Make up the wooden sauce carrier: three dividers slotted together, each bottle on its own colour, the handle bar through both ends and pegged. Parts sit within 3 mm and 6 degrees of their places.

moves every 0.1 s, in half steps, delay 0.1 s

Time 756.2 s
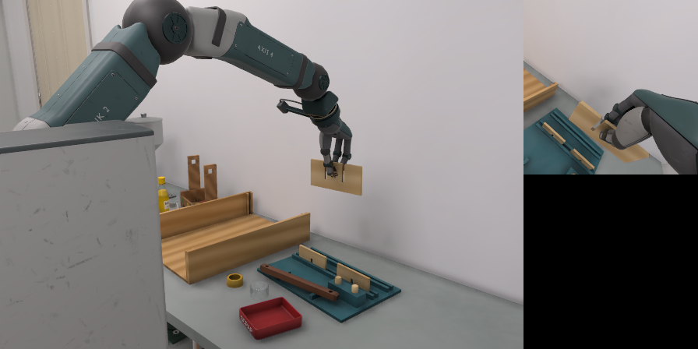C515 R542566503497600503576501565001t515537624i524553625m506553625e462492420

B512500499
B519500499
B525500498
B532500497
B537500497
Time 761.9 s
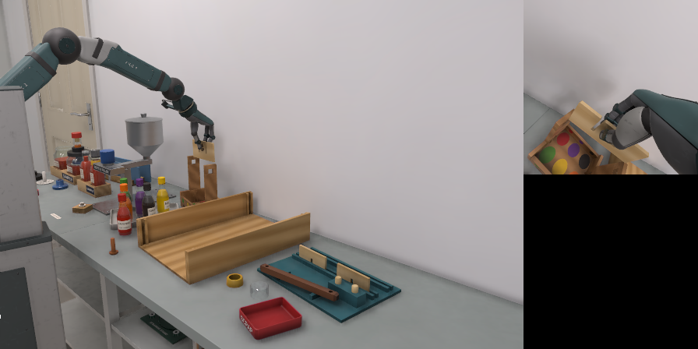C515 R446580642497600503581500559001t515537624i524553625m506553625e363495568

R498504500
R498508500
R500512500502502500500
R502512500
R502512498502504500500
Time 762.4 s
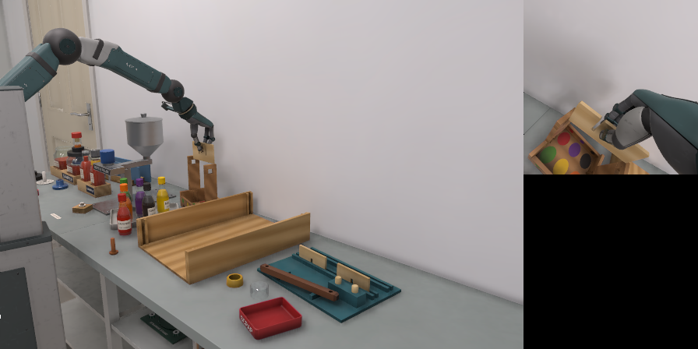C515 R446582642497600504581500558001t515537624i524553625m506553625e363495568

R500510498504506500500
R500510496504506500500
R502512496504506502500
R502518496
R502522498502504500500
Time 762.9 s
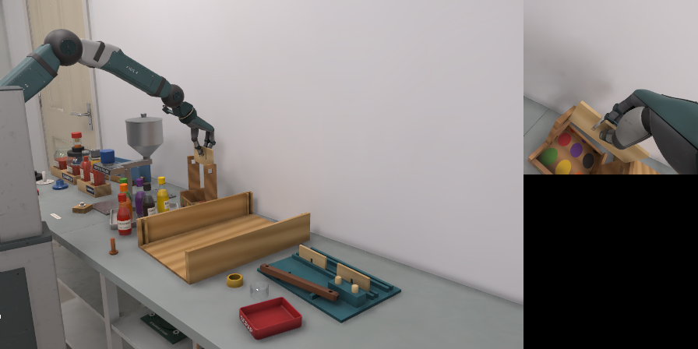C515 R447585641496600507584499554001t515537624i524553625m506553625e364496568

R500520498
R500514498502502500500
R500508500
hold
R500500500
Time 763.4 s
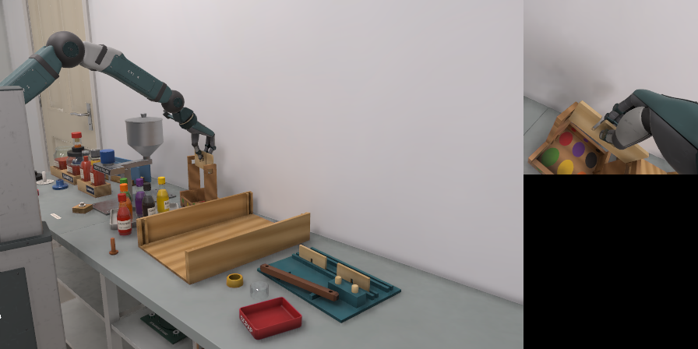C515 R447589641496600509585499553001t515537624i524553625m506553625e365497569

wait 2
R496508498
R494520495
R488536495502502500500
R487546493504502498500
R489544493509504493500
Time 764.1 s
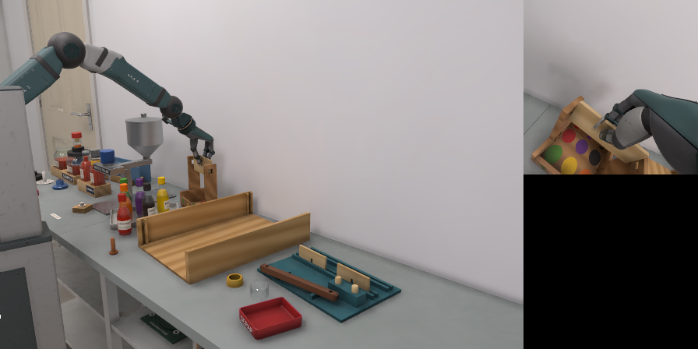C515 R445594640496599510585498552001t515537624i524553625m506553625e365498569

R493536493515506489500
R493532493517508488500
R492530495517506488500
R494528495515506487500
R494526495513504491500
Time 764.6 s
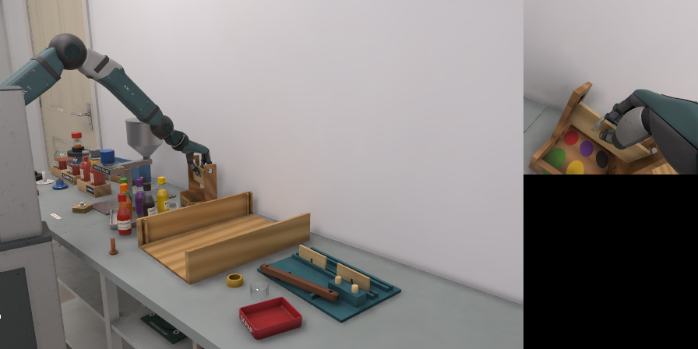C515 R444604639507597523587483546001t515537624i524553625m506553625e366499569

R496526498505500494500
R498526500498496496500
R500526502496496498500
R498526502496496498500
R500522500
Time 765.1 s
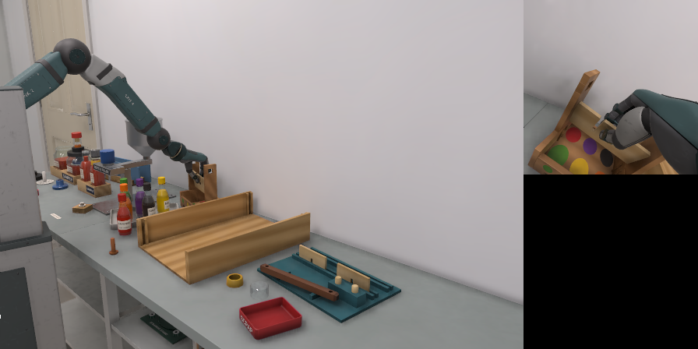C515 R443611639511596525586478547001t515537624i524553625m506553625e368502571

R500516500
R500510500
hold
hold
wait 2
R498502500498498498500
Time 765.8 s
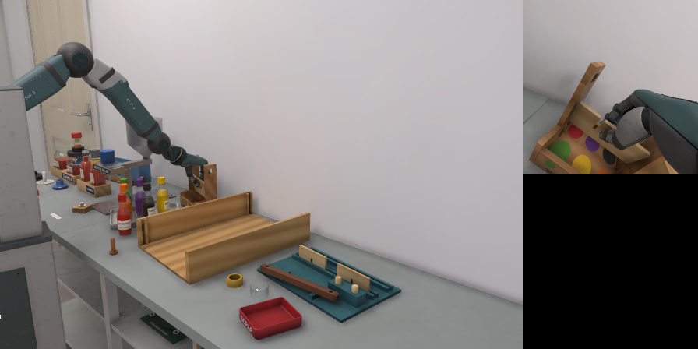C515 R443614639511596525585478548001t515537624i524553625m506553625e369504572

R498504500498496496500
R498506500
R500508500
R500506500
R500504500
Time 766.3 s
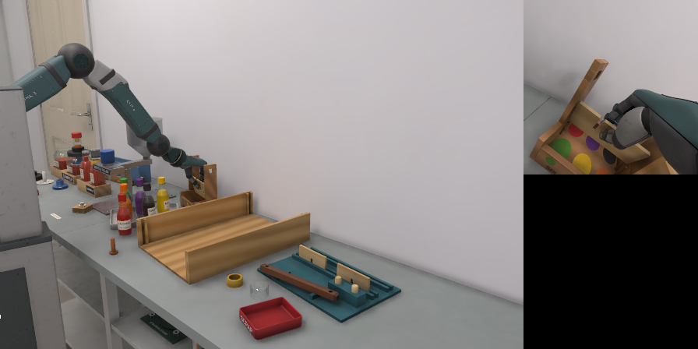C515 R443615639513596524584477549001t515537624i524553625m506553625e369505573

hold
hold
hold
R498502500
R498500500
R496500498
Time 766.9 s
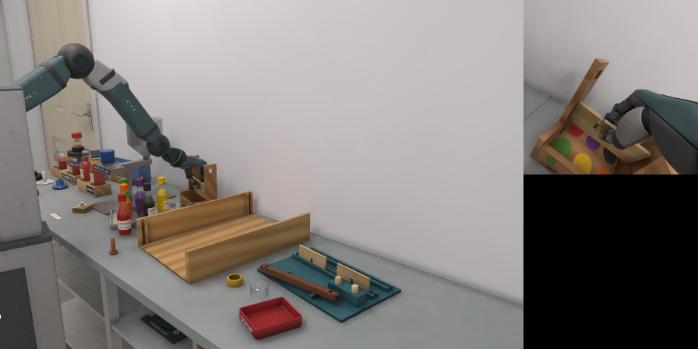C515 R443615639513596524584477549001t515537624i524553625m506553625e369505573

R494500497
R494500497
R494500497
R494502497
hold
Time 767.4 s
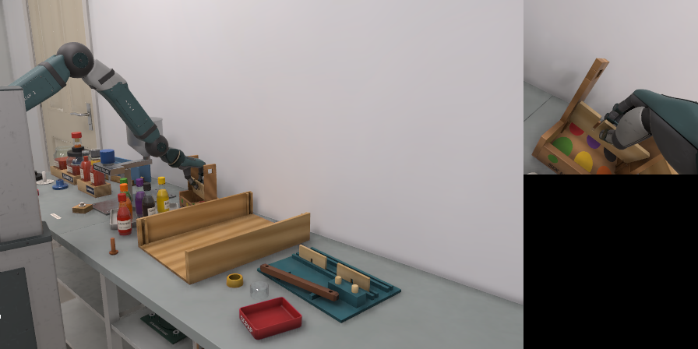C515 R442615638513596524584477549001t515537624i524553625m506553625e369504572

R498502500
R500504500498500500500
R504504502493500507500
R510502505491500515500
R513504507486502517500
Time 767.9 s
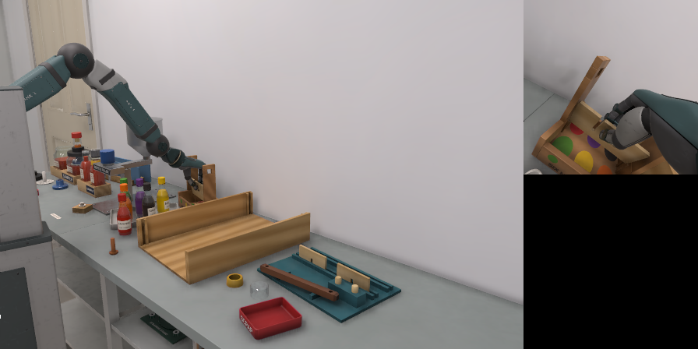C515 R442616638509597521584481550001t515537624i524553625m506553625e369505573

R511506507486500517500
R510506505489500515500
R506504505493500509500
R502504502
R500502500500500502500
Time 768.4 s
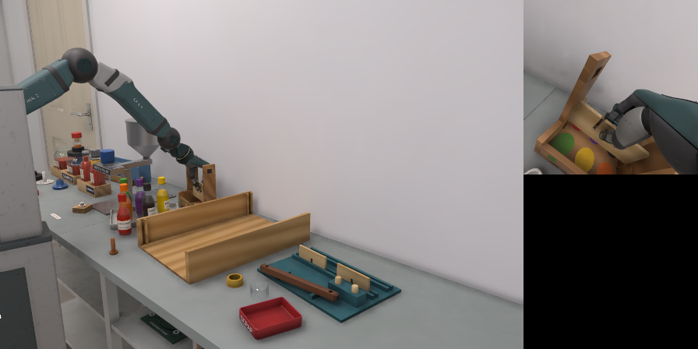C515 R444618639497599512586496551001t515537624i524553625m506553625e371508574

hold
R500498500500500500500
R500500500
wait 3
R500508500
R500518500
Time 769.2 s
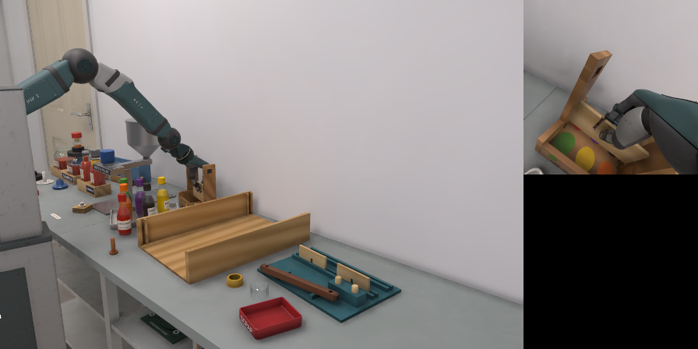C515 R444618639497599512586497551001t515537624i524553625m506553625e371508574

R500526500
R500528500
R500526500
R500518500
R500510500
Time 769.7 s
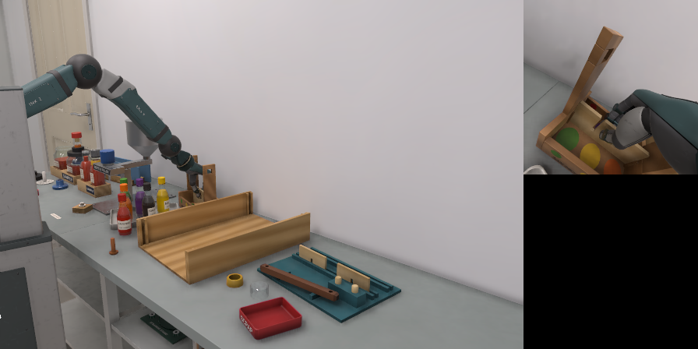C515 R444625639497599512586497551001t515537624i524553625m506553625e373512575

hold
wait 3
Rt501508498i499496499m500496499
Rt500499500i500499500m500499500
Rt500498500i500502500m500502500
Rt500496500i500505500m500504499
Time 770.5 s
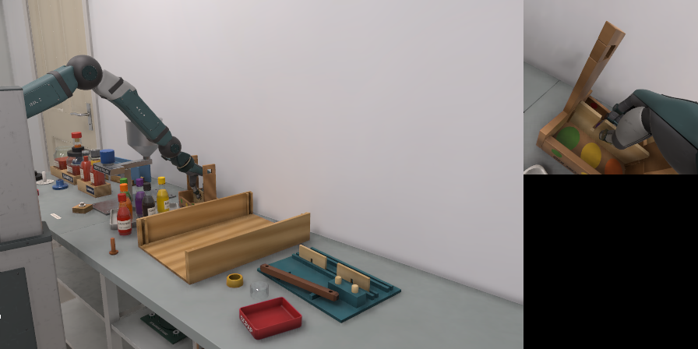C515 R444625639497599512586497551003t516536624i524554626m507554626e373513576

Rt500491500i501512500m500513500
Rt500490500i500512500m500512500
Rt500494500i500508500m500508500
Rt500499500
hold
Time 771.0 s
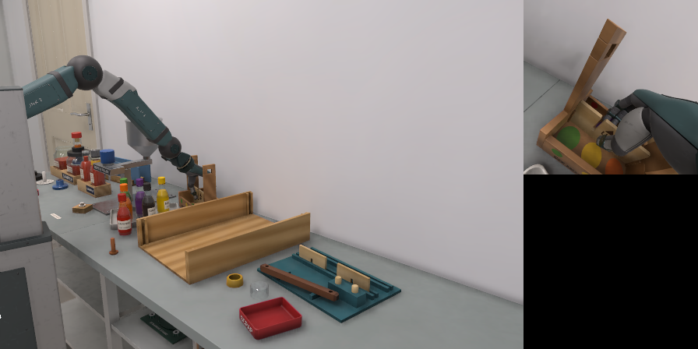C515 R444626639497599512586497551024t515527624i524566626m506566625e373513576

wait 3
R500494498
R500486498
R500470500
R500452500
R502440500498496496500
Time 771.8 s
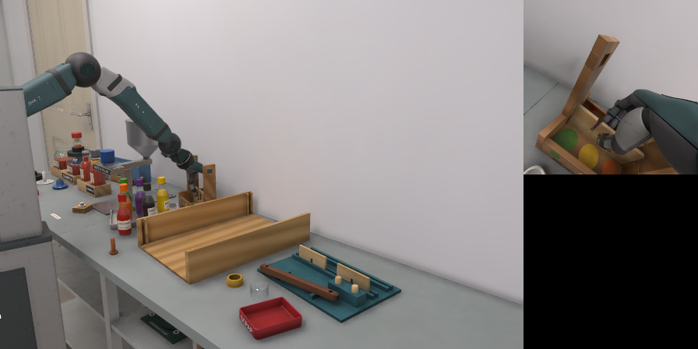C515 R444621639497599512586497551023t515528624i524566626m506566625e373511575

R506440497493486491500
R510446497487480485500
R514452497486476483500
R514458497486474481500
R514460495486474481500
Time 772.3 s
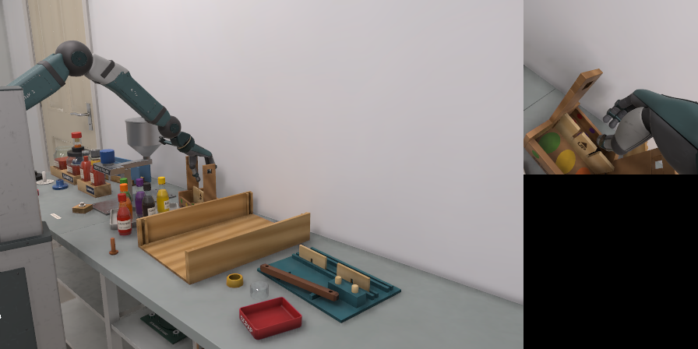C515 R447607638507600504576492564023t515528624i524566626m506566625e369503572

R514460495484474478500
R514458495484474478500
R514460495484474480500
R514460495484476480500
R513462495484476478500
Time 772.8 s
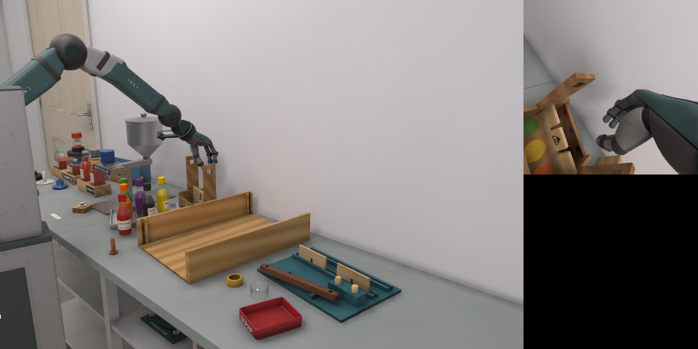C515 R451596637527596493557490581023t515528624i524566626m506566625e366499569

R513460495484476478500
R513460495484476478500
R514462495484476478500
R515464493484478480500
R513466493484480482500
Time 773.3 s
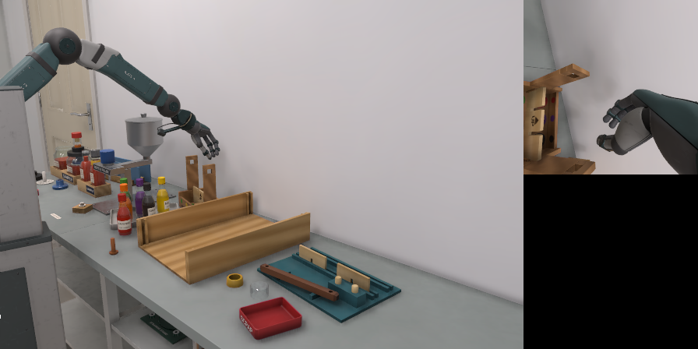C515 R456585635547587488536494593023t515528624i524566626m506566625e364495567

R511470495487484485500
R508476497489488487500
R506484499493490489500
R504490498495494493500
hold
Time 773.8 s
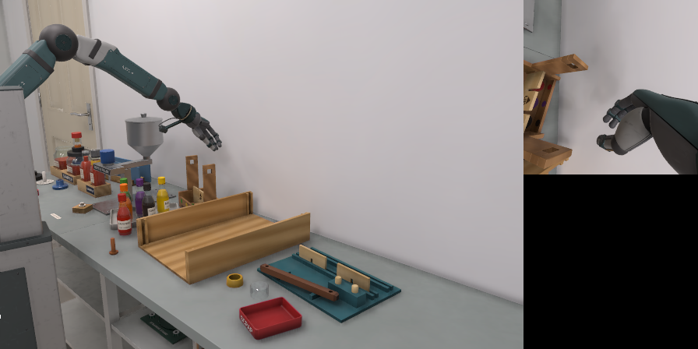C515 R459579634559579486523499597023t515528624i524566626m506566625e362493565

hold
hold
B500500497
B500500488
B500500475
R502500498 B500500461
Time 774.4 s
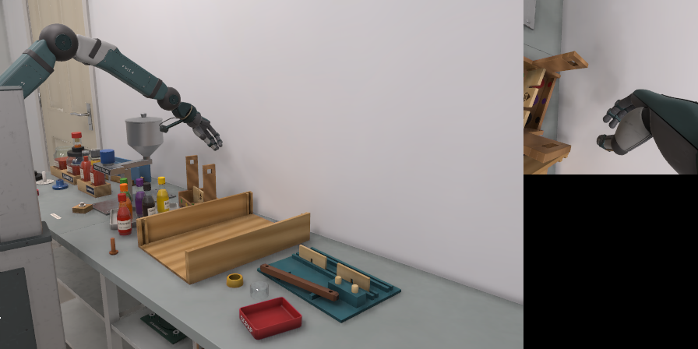C515 R460578632559579485524500597023t515528624i524566626m506566625e363493565

B500500449
R500500498 B500500439
R500500498 B500500432
B500500427
B500500423
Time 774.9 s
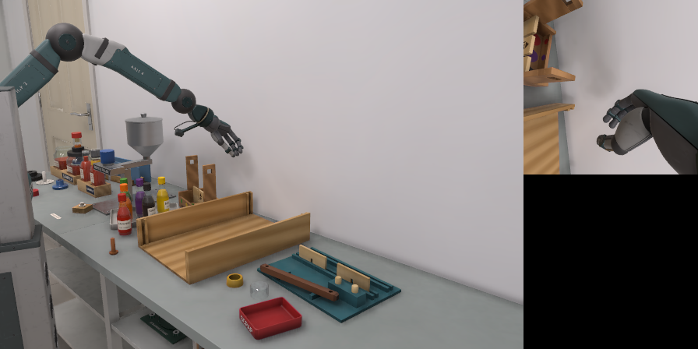C515 R480578603555579474542500591023t515528624i524566626m506566625e372493556

B500500422
B500500424
B500500428
B500500433
B500500442
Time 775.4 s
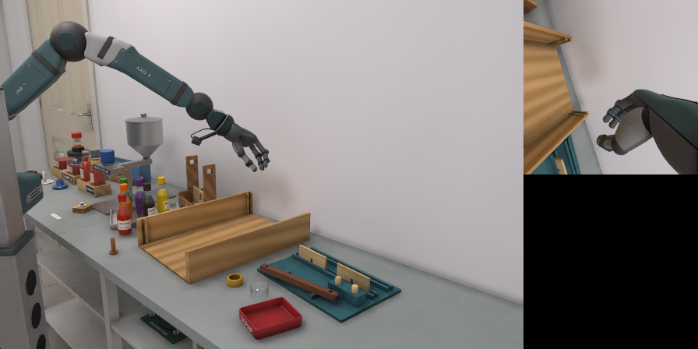C515 R498579556546579460566500575023t515528624i524566626m506566625e381493541

R500498500 B500500453
B500500465
R500500502 B500500478
R500500502 B500500490
R500500502
